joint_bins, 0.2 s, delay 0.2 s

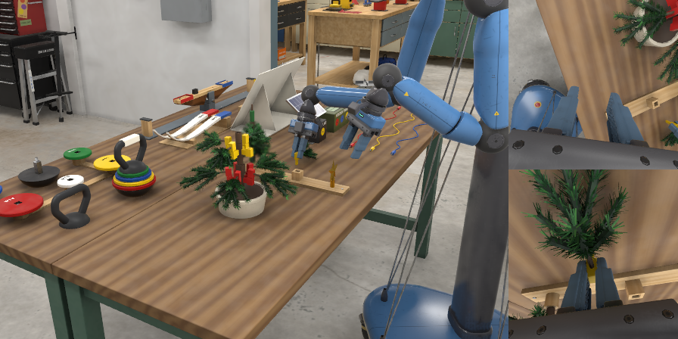R joints 19 4 87 26 -84 -77, 492 -257 47, 25 37 -89, -84 55 0, 13. L joints -10 -15 140 0 -102 -138, 382 162 223, 37 -7 -93, 49 -84 25, 40. Torso joints 778. Base. Camera 663 1576 763, -1 -92 -39, -100 1 -1

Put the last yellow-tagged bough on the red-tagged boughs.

99 123 156 108 128 194 0 128 128 128 128 128 128 108 128 128 128 128
